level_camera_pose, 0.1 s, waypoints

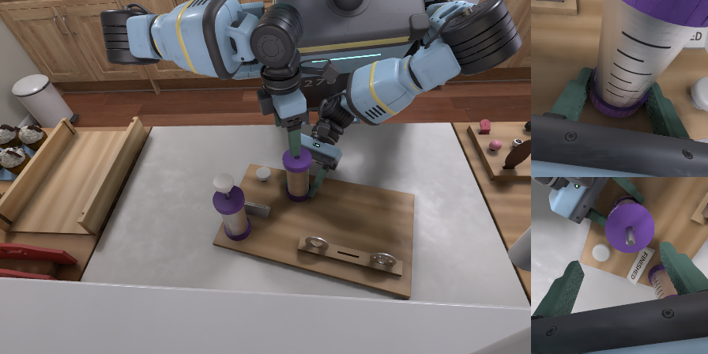R 4 432 466, 3 100 2, 29 1 -96, 84. L 28 601 459, -49 50 -71, -82 1 58, 58. Base. Camera 628, -7 77 64, 100 9 0
R501608366503600502529501404084 L507650365451550429418501558058 B500500500

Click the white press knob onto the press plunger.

R492613371503600502525501403061 L507650365450550429418500558044 B500499500
